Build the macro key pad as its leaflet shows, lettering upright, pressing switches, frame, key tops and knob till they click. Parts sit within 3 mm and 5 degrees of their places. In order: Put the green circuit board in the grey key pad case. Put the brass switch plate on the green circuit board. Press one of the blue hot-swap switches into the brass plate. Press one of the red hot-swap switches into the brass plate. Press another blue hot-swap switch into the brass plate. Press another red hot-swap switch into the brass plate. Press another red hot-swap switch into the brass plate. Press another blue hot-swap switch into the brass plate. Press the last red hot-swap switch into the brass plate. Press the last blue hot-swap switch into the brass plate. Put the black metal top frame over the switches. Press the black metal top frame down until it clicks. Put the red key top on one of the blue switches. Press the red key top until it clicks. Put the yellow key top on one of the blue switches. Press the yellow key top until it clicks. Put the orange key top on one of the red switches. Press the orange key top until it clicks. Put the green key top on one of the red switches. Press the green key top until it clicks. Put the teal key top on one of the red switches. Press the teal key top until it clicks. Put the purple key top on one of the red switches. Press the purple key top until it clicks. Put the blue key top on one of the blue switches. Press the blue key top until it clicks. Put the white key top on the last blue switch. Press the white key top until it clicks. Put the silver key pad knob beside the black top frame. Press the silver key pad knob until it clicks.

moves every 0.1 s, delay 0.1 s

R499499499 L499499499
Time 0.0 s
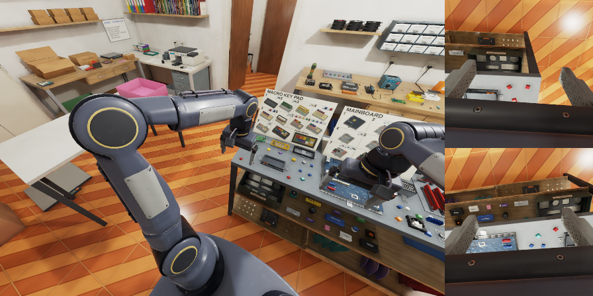C546 R594609299500600500414500550110e587539222 L516614342500600500413500550110e456538294

B503498500
B511493501
L501500500 B521486503
B531479505
R503501500 B540472505
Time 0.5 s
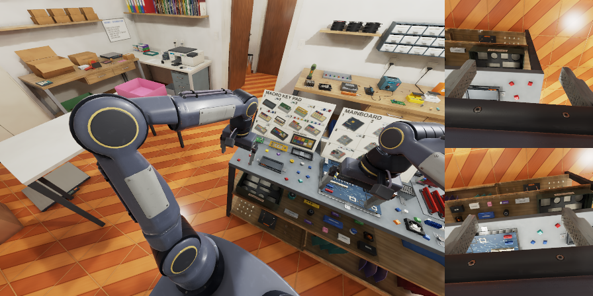C546 R594609299500600500414500550110e586539221 L516614342500600500413500550110e455538294

B547468506
B552465507
B552465507
B552465507
B551466507
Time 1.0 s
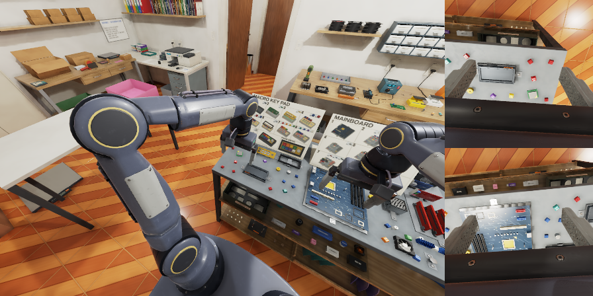C546 R594609299500600500414500550110e584539220 L516614342500600500413500550110e453538293

B544471505
B538475505
B529480504
B519487502
hold
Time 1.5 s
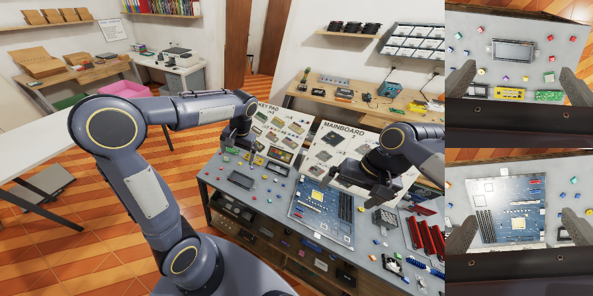C546 R593609299500600500413500550110e585539221 L515614342500600500413500550110e453538293

hold
hold
L500500500
hold
hold
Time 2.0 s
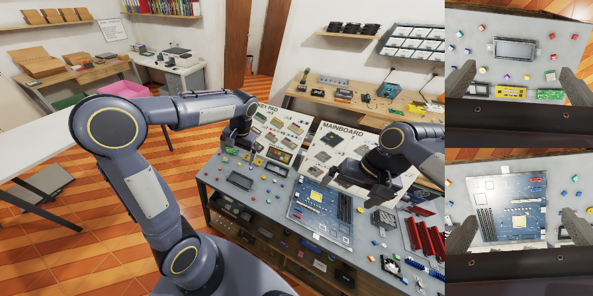C546 R594609299500600500413500550110e587539222 L516614342500600500413500550110e456538294

hold
hold
R508500489 L501508512500491500460
R519500479 L502517525500481500460
R528501469 L503524537500473500460
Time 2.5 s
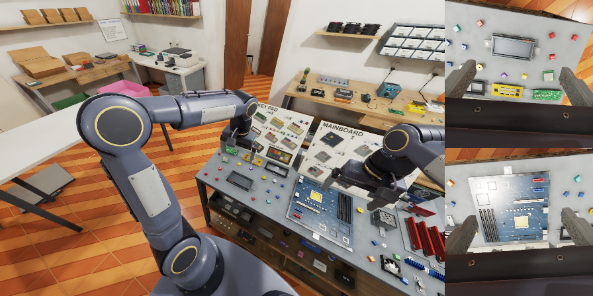C546 R596609296500600500413500550110e587539221 L516617346500600500409500542110e457539296

R533501463 L504528543500467500500
R535501460 L504530546501465500500
R534501460 L503530547501466500460
R534500461 L504529546501466500460
R535501460 L504530547501465500461
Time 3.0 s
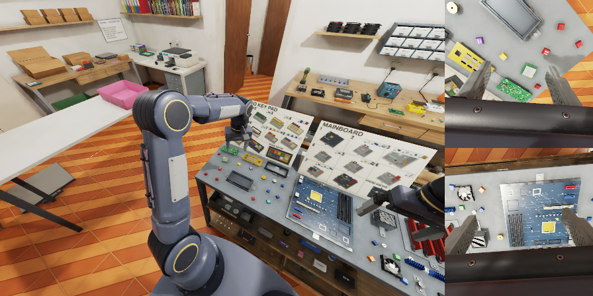C546 R614610277500600500413500550110e583539207 L518632369500600499401499483069e471544311

R535501460 L504530548501464500500
R534501461 L503530547501465499500
R535501460 L503530547502466499500
R535501460 L503530545501467500500
R534500461 L503526533501475500500
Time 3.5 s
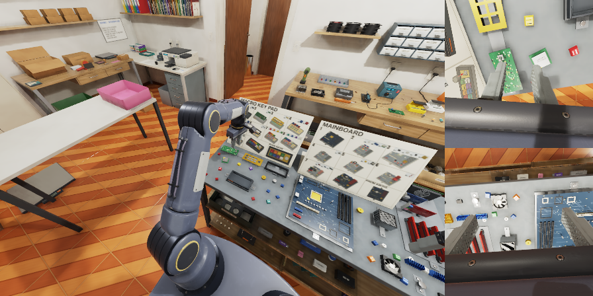C546 R633611256499600500413500550110e579538201 L520649395500600499432499427032e486560328

R534500461 L502524522501483500500
R527501468 L500513510501492500500
R520501476 L500504503
R511500487
hold
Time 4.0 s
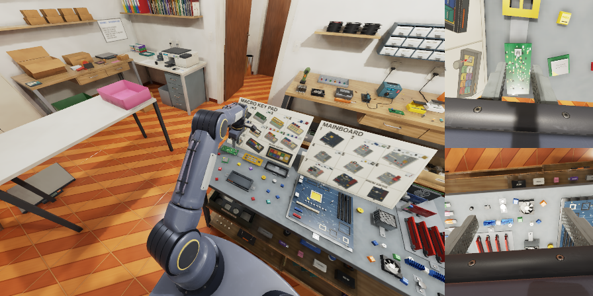C546 R648612240499600500413500550110e580538203 L521657403499600500449499414032e491571336

R499499499
hold
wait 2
L499499499
R498499500 L498499499
hold
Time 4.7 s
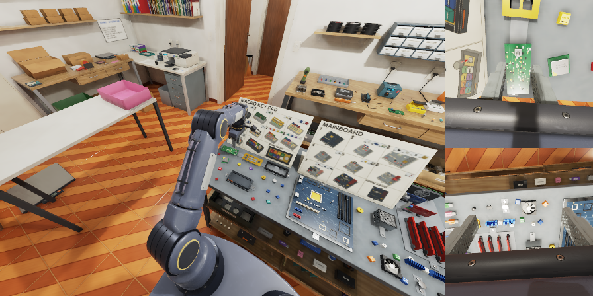C546 R648612239500600500413500550110e580538203 L521657403500600500449500414032e491571336

L499499499
R499499499
hold
L500505499500497499500
L502516499500493499500
L502525499500492500500
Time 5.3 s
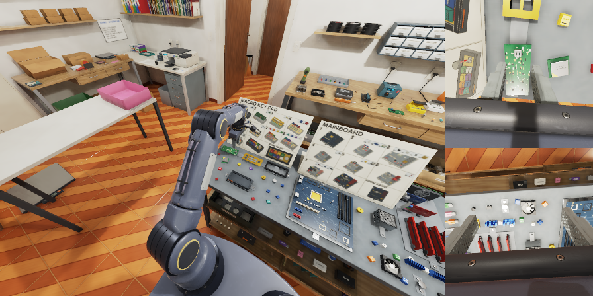C546 R648612240500600500413500550110e580538203 L521658403500600500452500413032e491571336

L501527499500495500500
L500525499
L499519499
L500511499
hold
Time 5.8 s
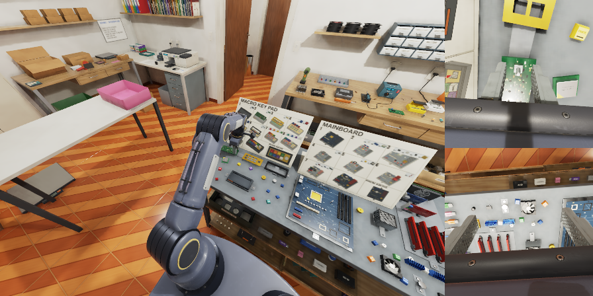C546 R648612240500600500413500550110e580538203 L521671403500600500457500410032e493576338

hold
L499499499501500500468
hold
hold
hold
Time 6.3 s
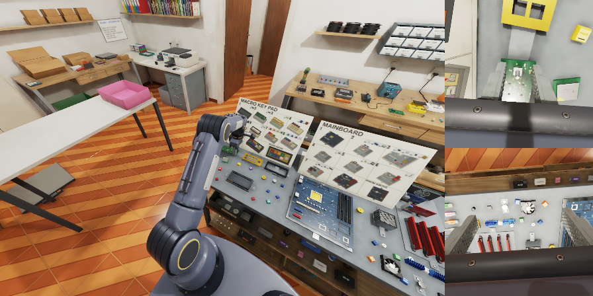C546 R648612240500600500413500550110e580538203 L522672403500600500457500410028e494576338

hold
hold
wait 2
L499485499
L500471496
L503463485
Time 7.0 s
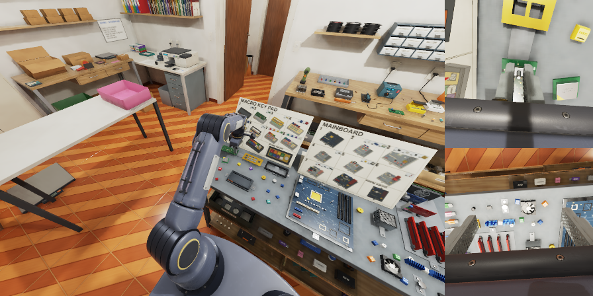C546 R648612240500600500413500550110e580538203 L522669402500600500457501410011e493575338

L506464472499501500500
L509475459499502500500
L510489451500503500500
L512497447500503500500
L512499447499503500500
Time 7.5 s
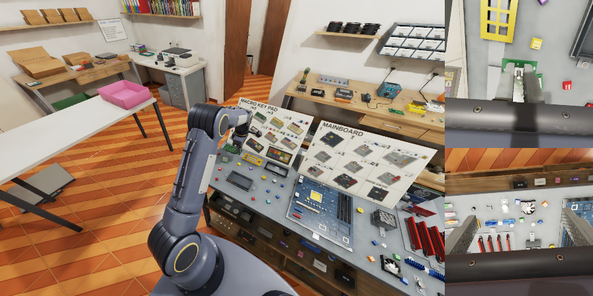C546 R648612240500600500413500550110e580538203 L526656387501600501455501411011e491559326

L512499446
L512500447500502500500
L512504448500503500500
L510510453499503500500
L506518468
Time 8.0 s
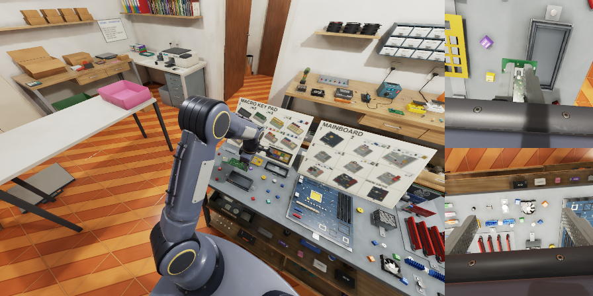C546 R648612240500600500413500550110e580538203 L533656359500600501451501413011e491549313

L502522486e508506505
R499499500 L500515496e505506507
L499505499e501502503
Le500500501
hold
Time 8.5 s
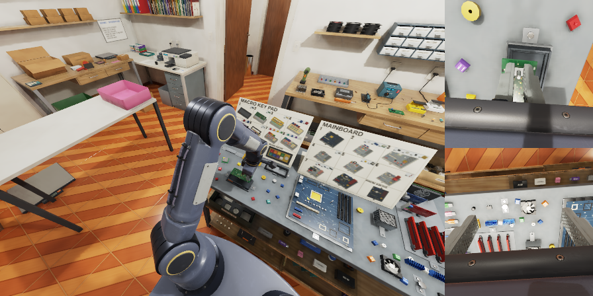C546 R648612240500600500413500550110e580538203 L535664350500600500449500414011e494550312

L499500499
L497505495
L494510491501499500500
L495511492
L497510495
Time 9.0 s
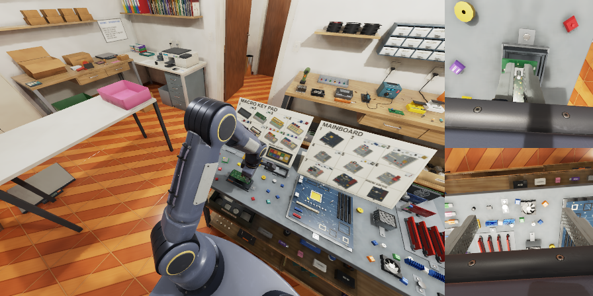C546 R648612240500600500413500550110e580538203 L534666348500600500450500413011e495550312

L498510498
L499509499
L499505499
hold
L499500500
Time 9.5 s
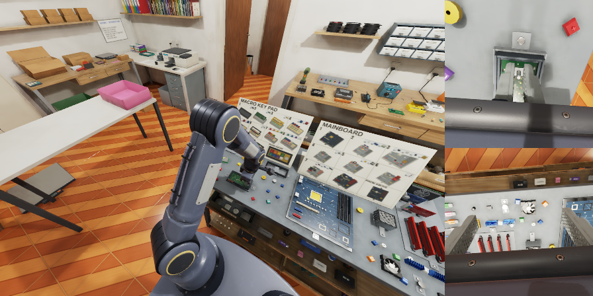C546 R648612240500600500413500550110e580538203 L533671347500600500450500413011e497551313

hold
L499500500500500500511
hold
hold
hold
hold
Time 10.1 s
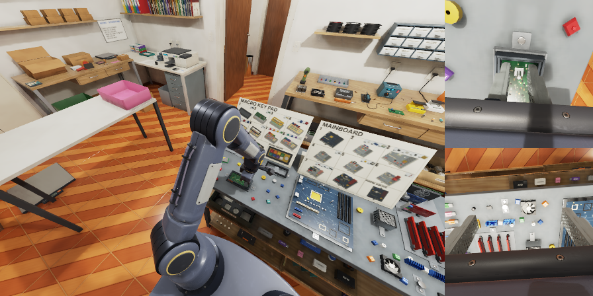C546 R648612240500600500413500550110e580538203 L533671347500600500450500413022e497552313

hold
L499487499
L500473501500500500540
L502465511500500500540
L505465522500500500540
L509477535500500500540
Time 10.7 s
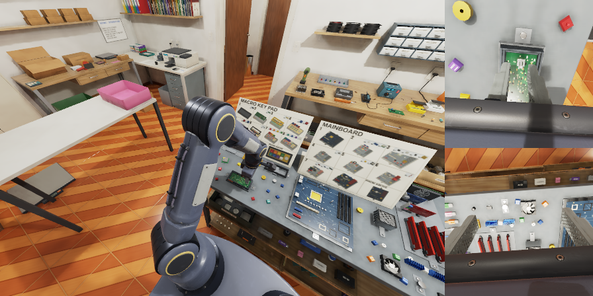C546 R648612240500600500413500550110e580538204 L534662349500600500450500413022e493548311

L513492544500500500540
L514501547499500500533
L514503549500501500500
L513503547
L512503545
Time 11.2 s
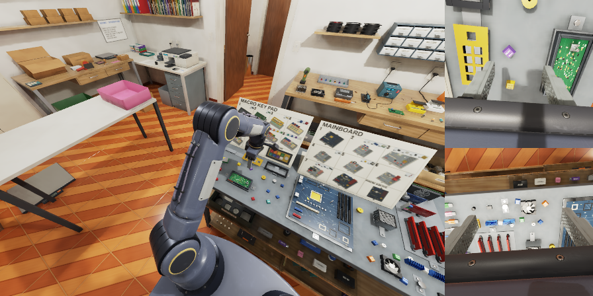C546 R648612240500600500413500550110e580538203 L541657372500600500450500414067e498557320

L510502539
L507502528
L504500515
hold
hold
